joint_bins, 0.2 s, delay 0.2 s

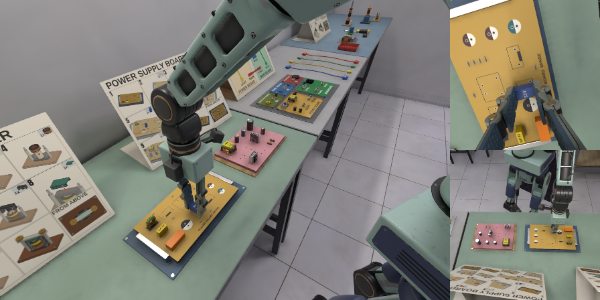R joints -72 47 -30 96 31 46 88, 364 410 62, 0 0 -100, -87 -50 0, 27. Torso joints 413. Base. Camera -6 490 528, 71 -32 -63, -43 -90 -3

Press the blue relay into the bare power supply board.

129 129 129 128 129 127 127 0 128 128 128 128
